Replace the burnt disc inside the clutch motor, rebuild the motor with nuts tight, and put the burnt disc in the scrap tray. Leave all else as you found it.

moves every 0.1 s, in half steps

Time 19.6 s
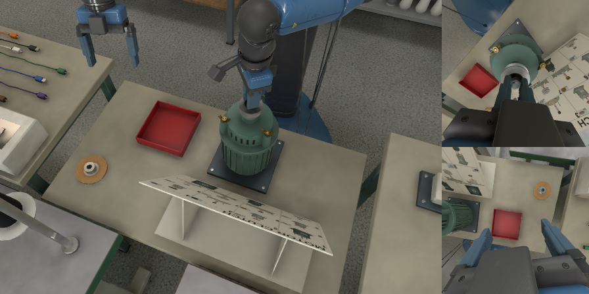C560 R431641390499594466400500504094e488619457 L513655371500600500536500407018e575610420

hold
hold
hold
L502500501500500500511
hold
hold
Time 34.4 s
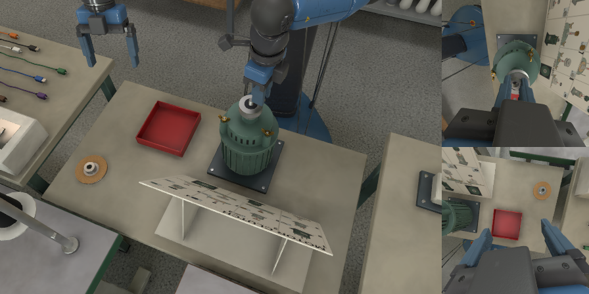C560 R431641390499594466400500503094e488619457 L521651370500600500442500419018e577612421

L588506491500582500500
L590512491498590499500
L584516491499592498500
L578522492501592498500
L569530491501590498500
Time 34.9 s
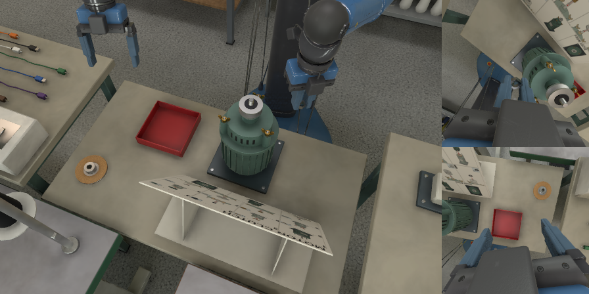C560 R432641390499594466400500503094e488619457 L544655368499600500400500491018e591617428

L563540491498588499500
L559548492498578499500
L554566495501546498500
L549584496501516498500
L537596496
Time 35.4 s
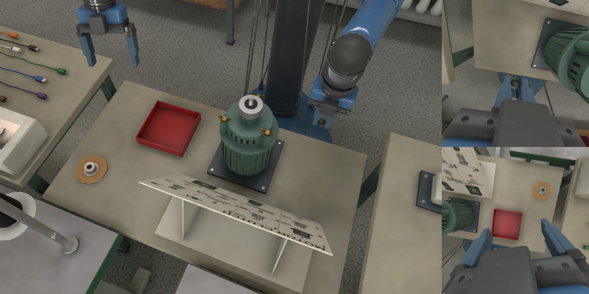C560 R432641390499594466400500503094e488619457 L559674367500600501407500537018e599619434

L522602496
L511604499
L502604501
L498604499
L498602499
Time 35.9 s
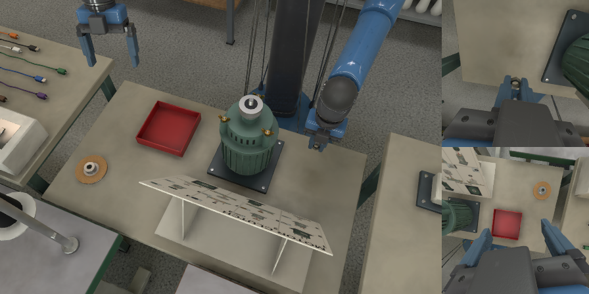C560 R432641390499594466400500504094e488619457 L561703367501600501407500537018e599619433

L500598500
L499590498
L499572498
L498552499
L498536499
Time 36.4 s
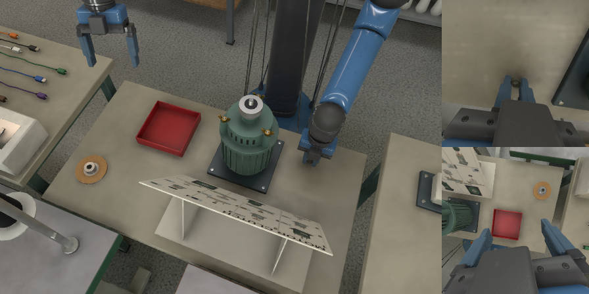C560 R432641390499594466400500504094e488619457 L561724367500600501407500537018e592615421

L500522500
L500508500
hold
hold
hold
L499502502500500500514
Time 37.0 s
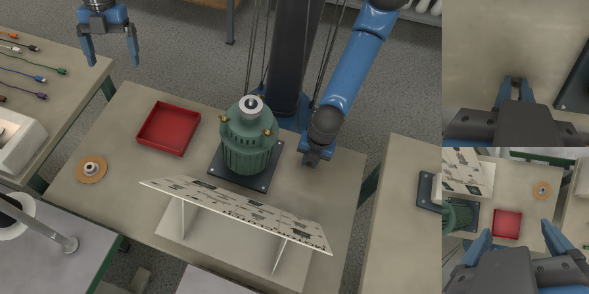C560 R432641390499594466400500503094e488619457 L561726366500600500407500537018e591614418

hold
hold
hold
L500500500
hold
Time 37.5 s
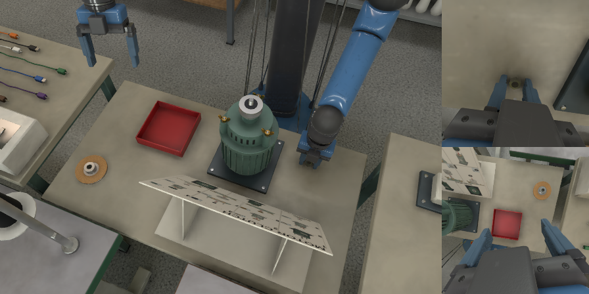C560 R432641390499594466400500504094e488619457 L561726367500600500407500537032e590614418

hold
hold
L500478500
L500452500500500500514
L502430501
L502416501
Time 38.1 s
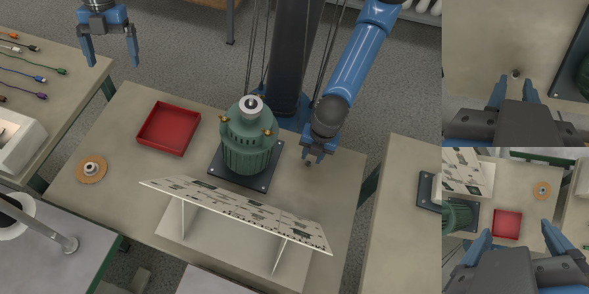C560 R432641390499594466400500503094e488619457 L561717366500600500407500537032e595617426

L499406502
L499402502
L500400500
L500400500
L496400499
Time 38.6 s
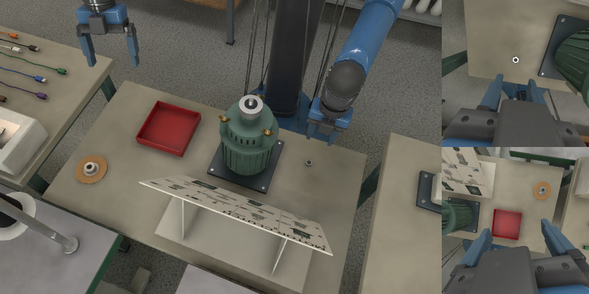C560 R432641390499594466400500503094e488619457 L561690367500600500407500537046e600619435

L491400502
L480402503
L468406503
L450414506
L436422506
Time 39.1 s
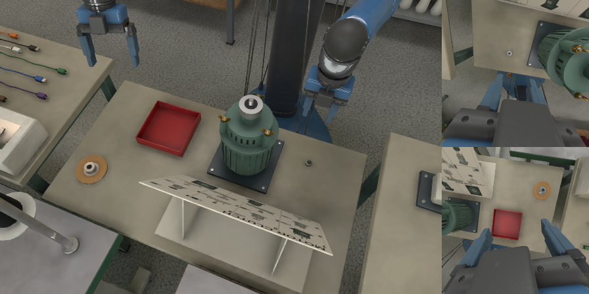C560 R432641390499594466400500503094e488619457 L554664367500600500407500537046e598619433

L424436509
L414452510
L407468512
L405478512
L405486512
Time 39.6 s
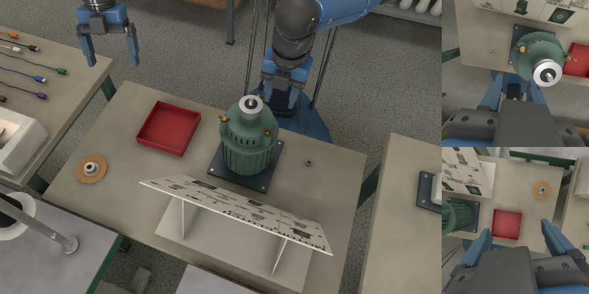C560 R432641390499594466400500504094e488619457 L527651370501600500407501537046e584614424

L411492511
L431494509499500502500
L453496505
L479498502
L494498500
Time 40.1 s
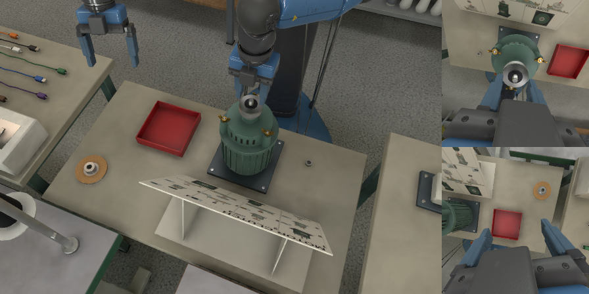C560 R431641390499594466400500504094e488619457 L513651371501600500407501537046e574610420

hold
L502500501
hold
hold
L500516500
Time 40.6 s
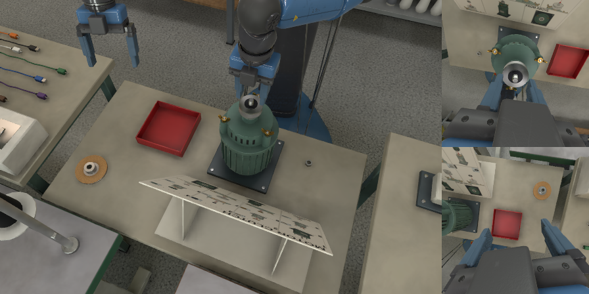C560 R432641390499594466400500503094e488619457 L513651371500600500407500537046e574610420

L500532500
L501530502
L502520501
L500510500
hold
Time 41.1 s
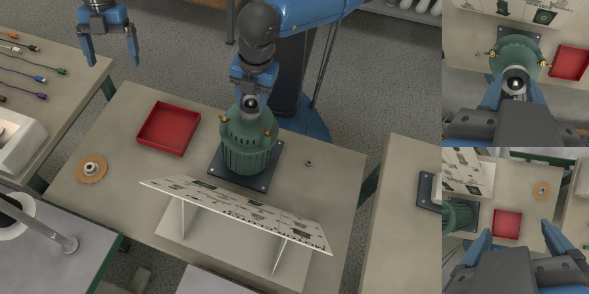C560 R432641390499594466400500503094e488619457 L513657371500600500407500537046e575611421

hold
L500500500500500500460
L500500500500500500460
L500500500500500500460
L502500501500500500460
hold
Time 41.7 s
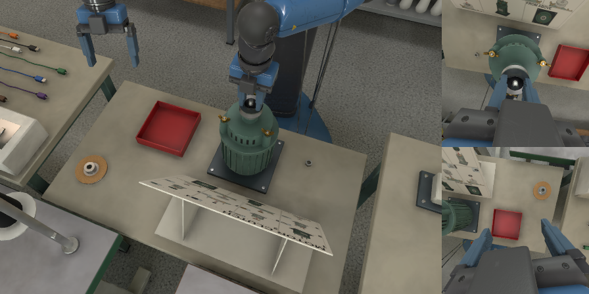C560 R432641390499594466400500504094e488619457 L513657371500600500407500537031e575611421

hold
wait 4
L500488500
L500476500
L500470500
L504474499
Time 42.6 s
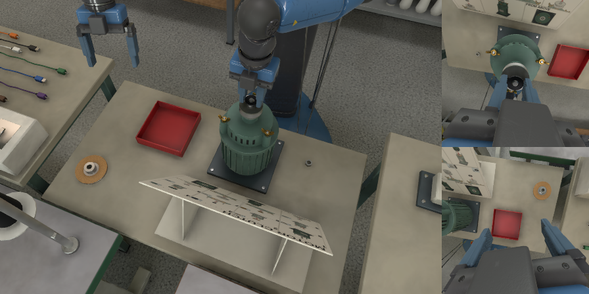C560 R432641390499594466400500503094e488619457 L513653371500600500407500537031e574610420

L522484496
L548496491
L575504487
L592504483
L597504483
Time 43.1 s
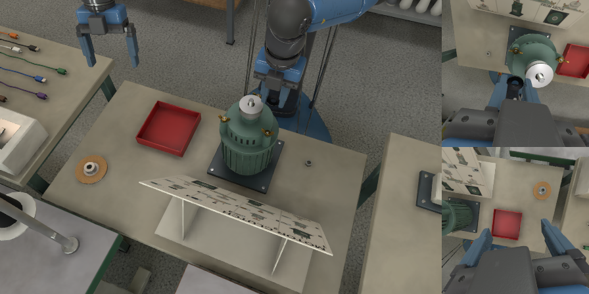C560 R431641390499594466400500503094e488619457 L526651369500600500407500537031e583614423

L599504483
L599508483
L595514480
L593524482
L591534483
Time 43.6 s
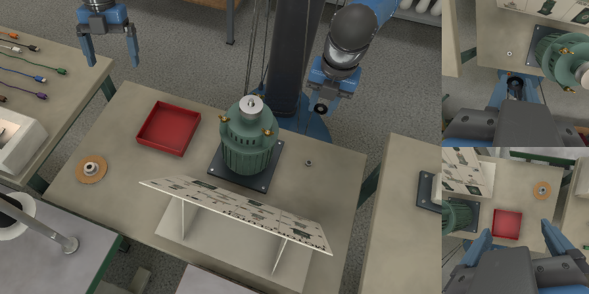C560 R432641390499594466400500503094e488619457 L556655364499600500407499537031e596618430

L584550485
L573564486
L557578490
L542588492
L526596495
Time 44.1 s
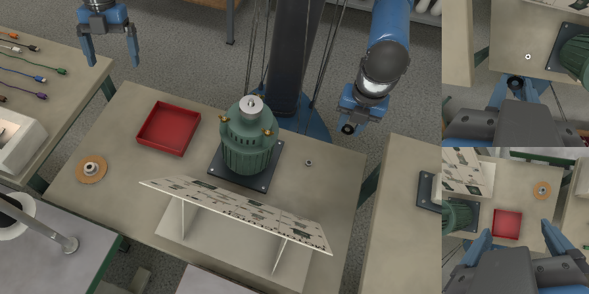C560 R432641390499594466400500503094e488619457 L574674361500600501407500537031e602619436

L514598496
L507600498
L501600498
L498600499
L498598501
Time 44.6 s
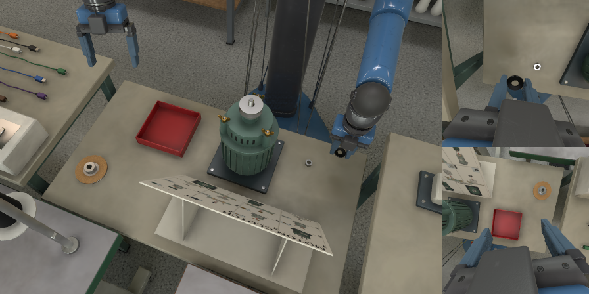C560 R432641390499594466400500504094e488619457 L576699361500600501407500537031e602619432

L498592499
L498584499
L498570499
L498554499
L500536500
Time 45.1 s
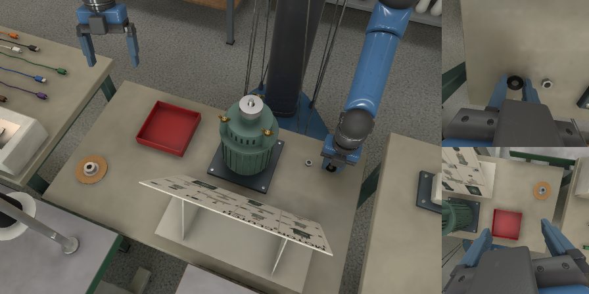C560 R432641390499594466400500504094e488619457 L576722361500600500407500537031e597616420

L499522502
hold
L500502500
hold
hold
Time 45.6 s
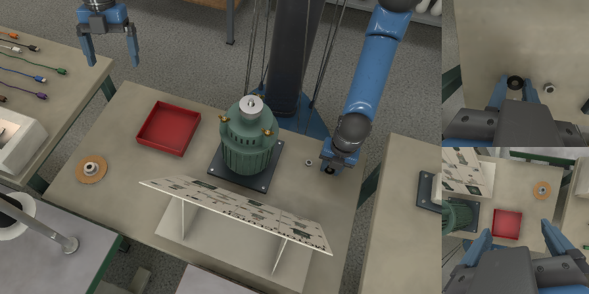C560 R432641390499594466400500504094e488619457 L576726361500600500407500537031e596615417

L500500500
hold
hold
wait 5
L500500500500500500515
hold
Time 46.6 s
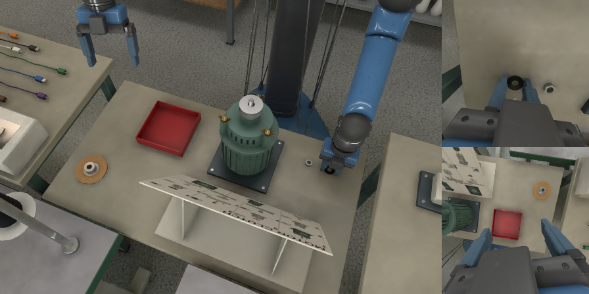C560 R432641390499594466400500503094e488619457 L576726361500600500407500537031e596615417

hold
hold
hold
L500500500
hold
hold
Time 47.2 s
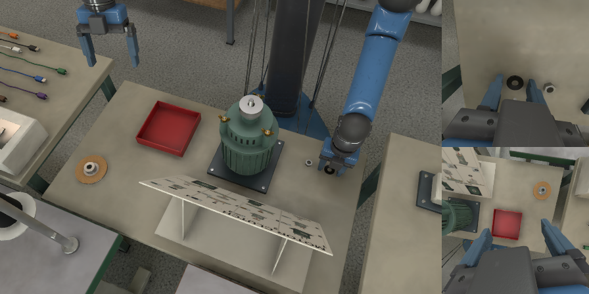C560 R432641390499594466400500504094e488619457 L576726361500600500407500537046e596615418

L500478500
L500452500500500500530
L501430502498500501500
L501414502496500501500
L499402502496500501500
